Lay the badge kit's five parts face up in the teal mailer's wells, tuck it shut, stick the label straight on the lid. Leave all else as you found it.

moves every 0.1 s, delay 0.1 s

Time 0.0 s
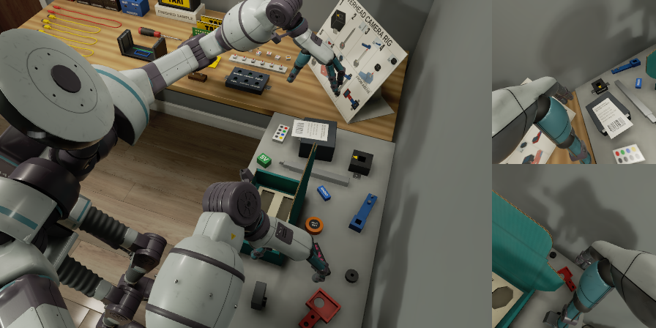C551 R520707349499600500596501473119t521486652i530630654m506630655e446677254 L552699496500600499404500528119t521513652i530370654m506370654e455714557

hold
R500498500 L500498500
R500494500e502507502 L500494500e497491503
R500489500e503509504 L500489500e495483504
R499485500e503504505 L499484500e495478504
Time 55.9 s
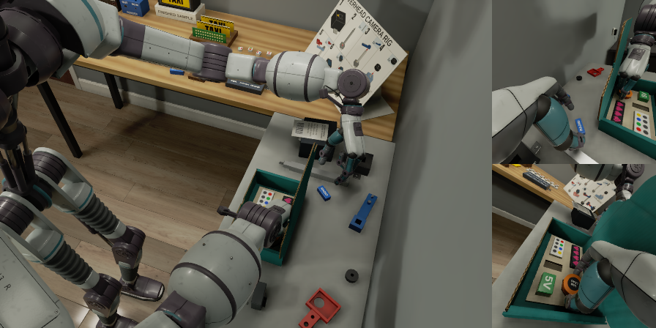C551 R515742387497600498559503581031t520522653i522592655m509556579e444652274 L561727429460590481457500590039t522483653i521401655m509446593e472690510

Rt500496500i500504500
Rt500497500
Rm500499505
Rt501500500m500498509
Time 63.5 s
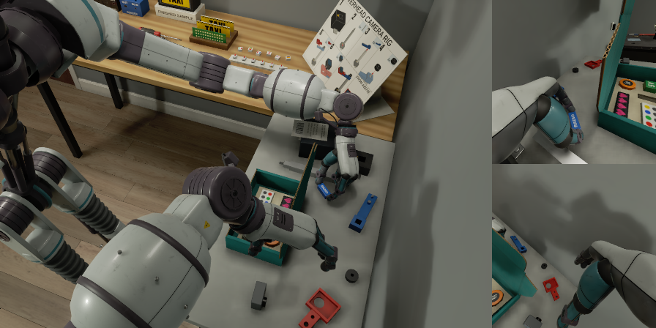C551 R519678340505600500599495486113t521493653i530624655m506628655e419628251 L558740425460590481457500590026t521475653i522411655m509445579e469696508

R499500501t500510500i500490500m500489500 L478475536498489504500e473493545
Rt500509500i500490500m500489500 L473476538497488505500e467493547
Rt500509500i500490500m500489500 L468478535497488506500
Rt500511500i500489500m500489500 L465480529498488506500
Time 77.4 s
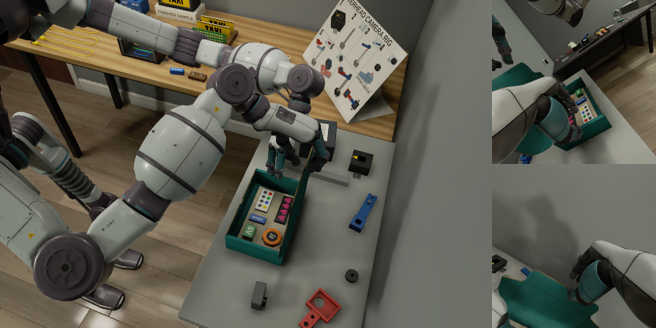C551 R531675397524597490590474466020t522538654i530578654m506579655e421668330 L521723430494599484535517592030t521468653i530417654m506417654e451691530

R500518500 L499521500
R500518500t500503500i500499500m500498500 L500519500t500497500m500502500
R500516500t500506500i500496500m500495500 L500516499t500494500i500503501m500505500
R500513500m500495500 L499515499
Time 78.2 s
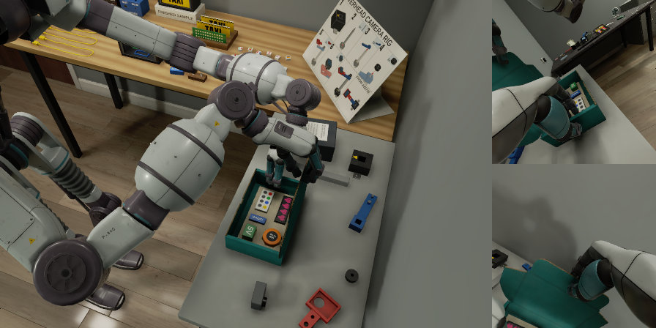C551 R531685397525596490590473465004t522547654i529572655m506571655e418673330 L521735430494598483535518592016t522460654i530422655m506424655e449694528

Rt500502500i500495500m500499500 Lt500495500i500507500m500505500
Rt500503499i500498500m500499499 Lt500500499i500507500m500505500
Rt500511496i500495498m500496498 Lt500501500i500507500m500505500
Rt502520493i500490496m500493497 Lt500495498i500504498m500501499
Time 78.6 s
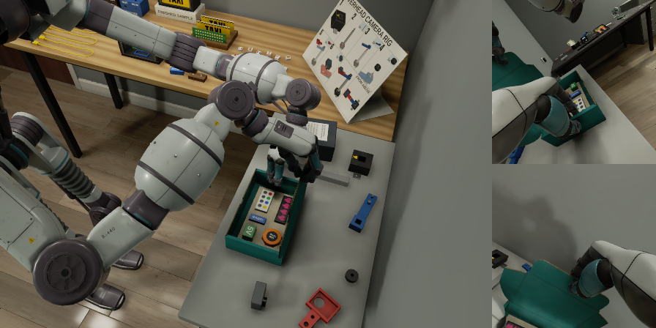C551 R531685397525596490590473465001t522548654i530569655m506570655e418673330 L521735430494598483535518592008t521457654i530429656m506429655e449694528

Rt502526490i500485494m500491496 Lt501484496i500508496m500503498
Lt502476492i499512494m500505497
Ri499485494m501491496 Lt503475491i499515494m500507497
hold
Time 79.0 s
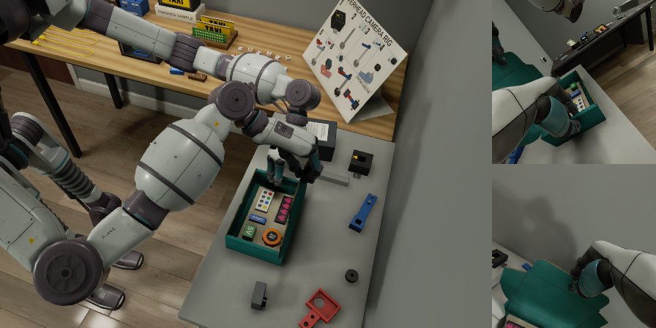C551 R531685397525596490590473465000t522551653i531569655m505569655e418673330 L521735430494598483535518592004t521455653i530430655m506429654e449694529

R500500500500501498500
R497501501498501493500e495502495 Li500516494
R494502502495500488500
R492503502494500485500
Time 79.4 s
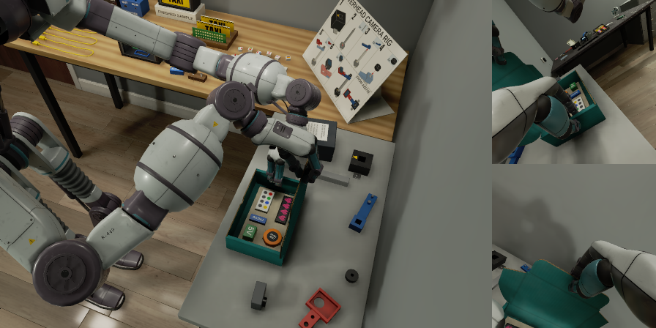C551 R531685397531594488588467465000t522551653i530569655m506570655e416674328 L521735430494598483535518592004t521454653i530430655m505429654e449694528

R492503503494500483500
R493504503493500483500
R493505503493500483500
R493506503493500483500e487512496
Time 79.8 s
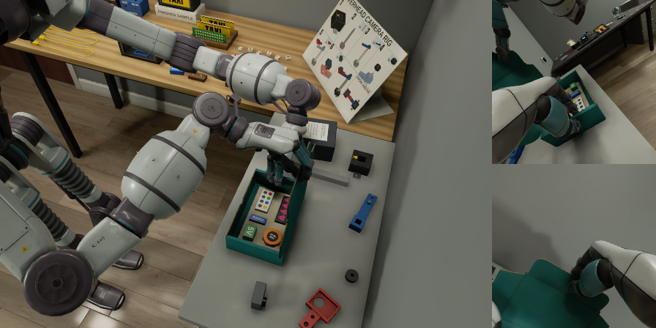C551 R529685398552583480577444470000t521551653i530569655m506570655e410681326 L521735430494598483535518592004t521454653i530430655m505430654e449694528

R492507503493500483500e488512497
R493508502493500482500e488513498
R494510502493500482500t503523491i499483493m500489495e488514500
R495510502493501483500e489514502
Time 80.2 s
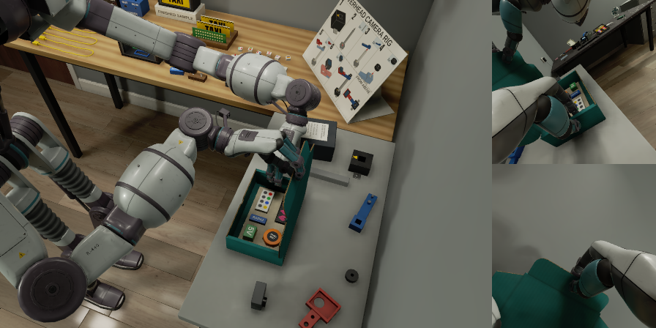C551 R526687399571565473560424476000t521552653i530570655m506571656e405686325 L521735430494598483535518592004t521455653i530430655m505430654e449694528

R495511501493501483500e490513503
R495512501493500482500e491513503
R496512501493500482500e493512504
R497513501493500483500e495511506
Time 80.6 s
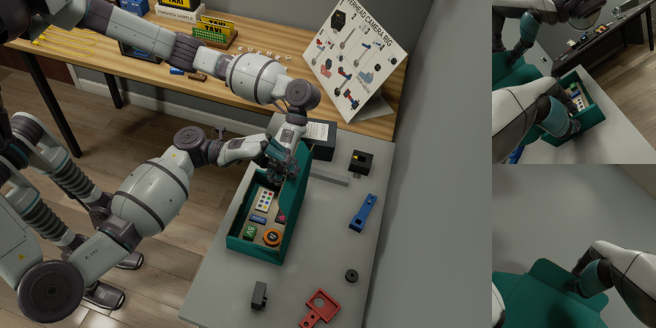C551 R524689400585542468539409484000t521552653i529570655m505571656e401690326 L521735430494598483535518592004t521454653i530430655m505430654e449694528

R497512501493501483500e497510507
R497513501493501483500m502488494e499509509
R498515500493500483500e501509510
R499517500493500484500e502508511
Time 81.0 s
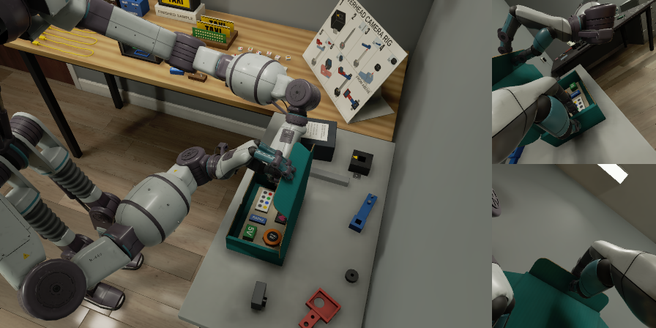C551 R522691401592517464515401493000t521552653i529570655m506571656e401694329 L521735430494598483535518592004t521455653i530430655m505430654e449694528

R499520501494500486500
R500521500497500492500
R502521500
hold
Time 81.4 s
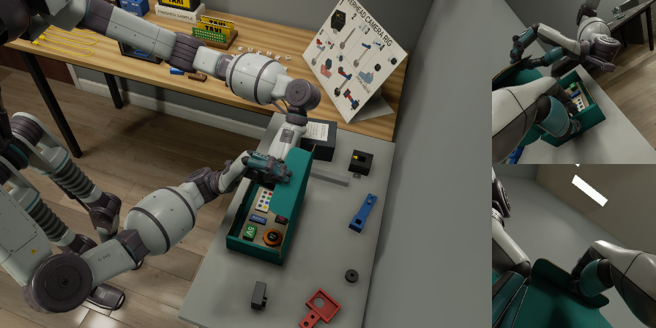C551 R522698401593499464499400500000t522552653i529569655m506570655e401697333 L521735430494598483535518592004t521455653i530430655m505430654e449694528

R501506500501501502500t502516494i501488495m500492496 Lt502483494i499512495m501506497
R500499500502501506500t501506498i500496499m500497499 Lt501494498i500504498m500502499
R499495501503500509500t500501500i500501500m500501500 Lt500501500i500499500m500499500
R498490501505500512500t500500499e497494489
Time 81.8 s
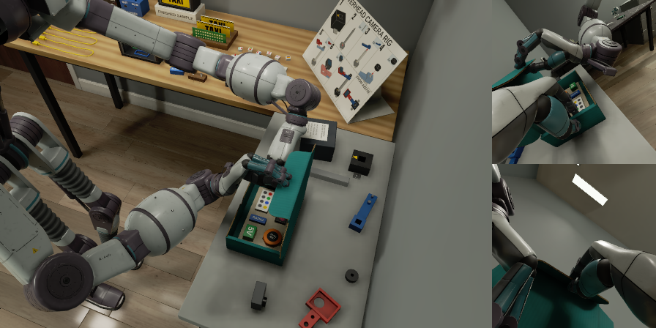C551 R521698401593504463503400498000t522550654i529570655m506570655e400697332 L521735430494598483535518592005t522455653i530430655m506429654e449694528

R499486501506500515500i500501500m500501500 Li500499500m500499500
R500484500506500517500t500499500m500501500 Lt500501500m500499500
R500485500506500516500t500497500i499502500m500502500 Lt500502500i500497500m500497500
R500491500504500510500t500491500i500506499m500506499 Lt500507500i500492500m500494500
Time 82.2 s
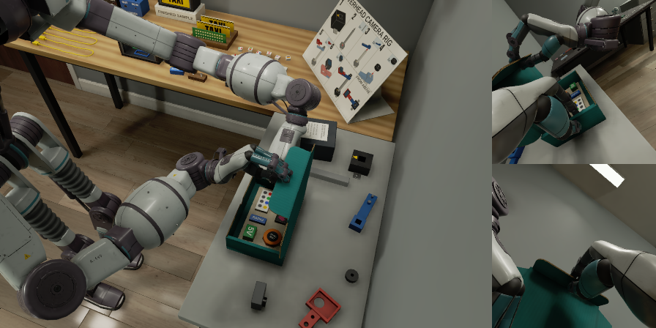C551 R521694401590527465525404490002t522550653i529572655m506573655e399695328 L521735430494598483535518592009t521457653i530428655m505428655e449694529

Rt500488500i500511499m500509499
Ri501508499m500507499 Lt500503500i500496500
R500500500500500500500i501504500m500503500
Ri501499501
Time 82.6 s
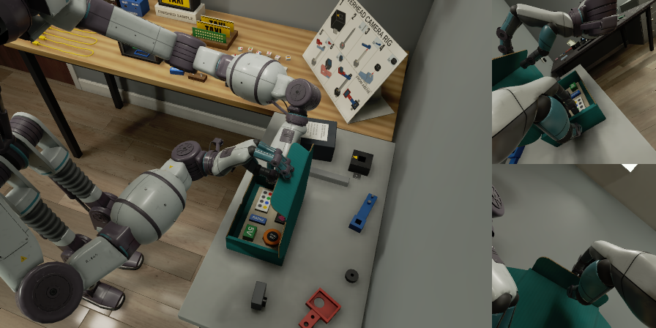C551 R521692401588533466531406488022t521539653i529581654m506581654e399694327 L521735430494598483535518592021t521463653i530421655m505422655e449694528

Ri501497501
R497497501 L500496500
R491493504e499498497 L500487500
R485490505501500501500e498497496 L500480500500498501500
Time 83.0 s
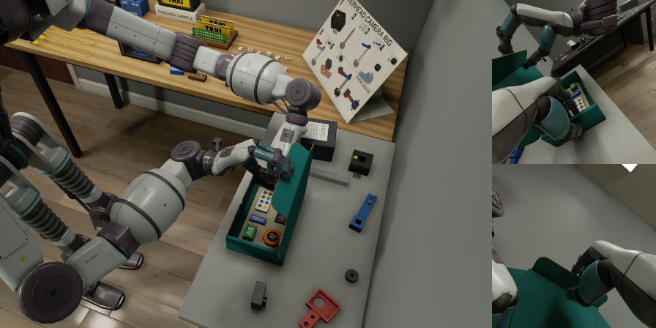C551 R520691401588533466531406488022t522538653i530579655m506581654e399694327 L521734430494598483535518592020t521462653i530421655m505422655e449694529

R482488505502499502500i500499499m500499500 L500478501499494504500
R480486502505498505500m500498500 L500479502499489506500
R478484495510496508500m500498500 L501480504499485507500
R477484487512495511500e483490475 L502480505498483508500e495499516
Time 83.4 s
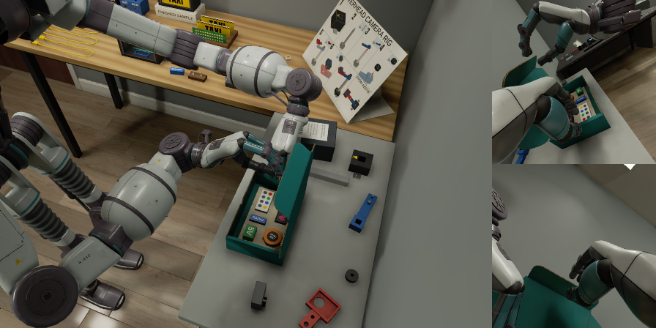C551 R512686403587540470536408483021t522538653i530578654m506580654e395693322 L521724431490598482523520595020t521462653i530421655m505422655e449693532

R478486481513494512500e481485470 L502480506498483509500
R482488475513494512500e478483468 L502480507498484509500
R487492471513495512500e475481467 L503480507498484508500
R493496468513495511500e475478468 L504482507498483508500
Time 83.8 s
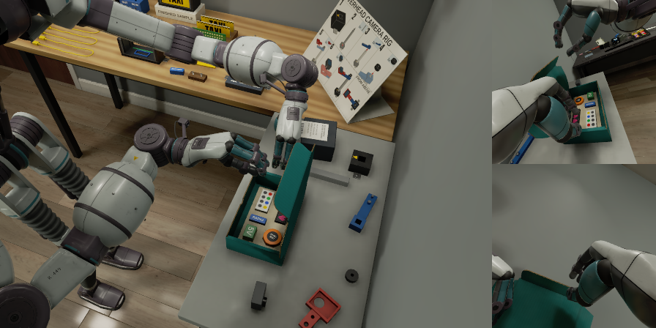C551 R503681395580559487553421471020t522537653i530578654m506579654e385686309 L522715433482595476495524597020t521462653i530421655m505422655e446692539

R497499467513495511500e474476468 L506482509498483508500
R500503467512494512500e474475470 L507483509498483508500
R504504467512494512500e476474473 L508482508498483508500
R507506467513494512500e478474476 L510483509498484508500
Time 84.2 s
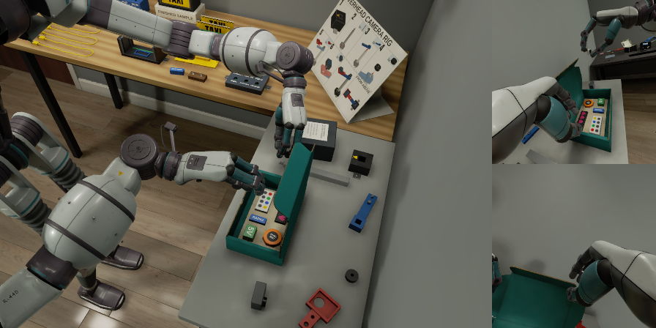C551 R501682382569572505568438462020t522537653i530578654m506579654e374675296 L524707437478592468468524592020t521462653i530421655m505422655e444691545

R508508468513494512500e480475479 L511486508498484509500
R510509468513494512500e483476482 L513486508498483509500
R512510469513495512500e487477485 L515486507498483508500
R513513471513495512500e492478488 L517489506498483508500
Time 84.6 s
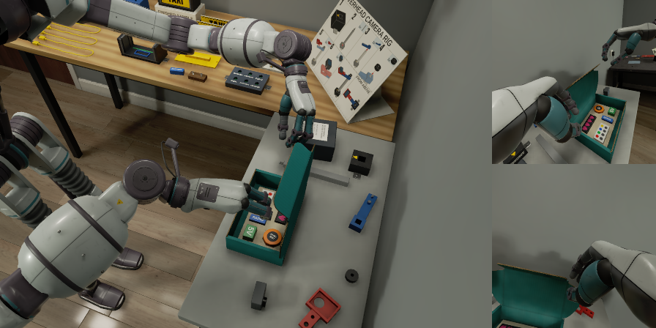C551 R504686369554581525581459458020t522537653i530578654m506579654e367665288 L529700440475588460444520580020t521462653i530421655m505422655e443690548

R515514472513494512500 L519491504498483508500
R516515472513494512500 L520494503498483508500
R516515472513494512500 L520496501499484508500
R515514475512495511500 L521497500499484508500
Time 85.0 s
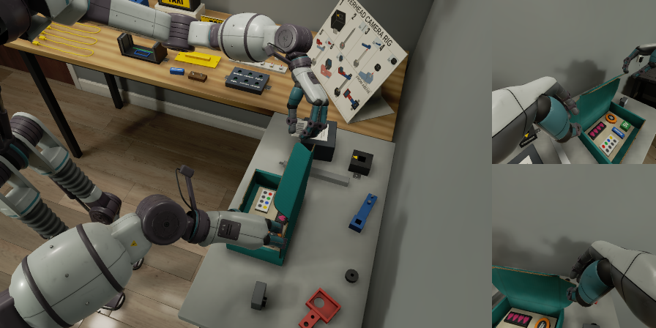C551 R510692358536582545590482460020t522537653i530578654m506579654e367657285 L537697441475584451423513563020t521462653i530421655m505422655e444688548

R514513478510496510500 L521498499498483508500
R510510485507497507500 L519500498498483507500
L518501497499485506500
L513501498499489505500
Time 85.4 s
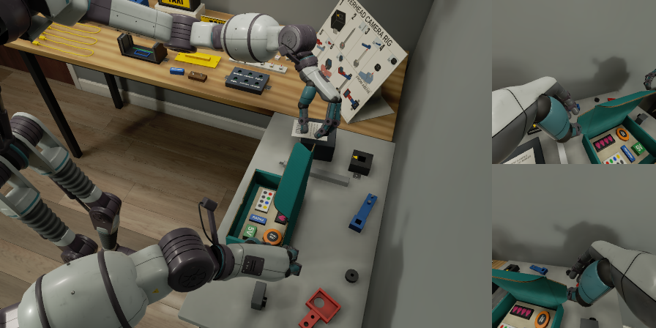C551 R514697350523579557593499464020t522537653i530578654m506579654e370654285 L546696440477579444409504542020t521462653i530421655m505422655e446688545

R499499500500500500500
hold
hold
L500500500
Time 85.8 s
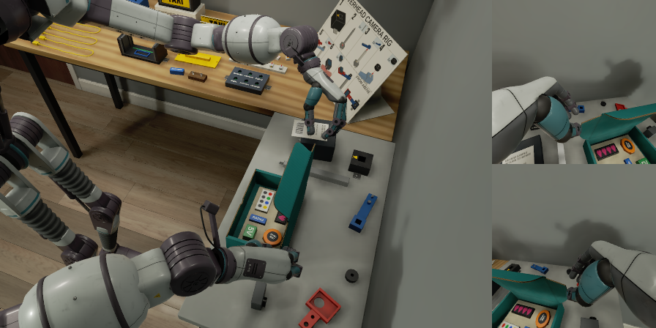C551 R514697351523578557593499464020t522537653i530578654m506579654e369654285 L549696439479578442407501536020t521462653i530421655m505422655e446688545

R503503504 L499502496
R506507511499499500500 L496506489500499500500
R508510517 L493511484500498500500
R509512519500499500500 L493513481
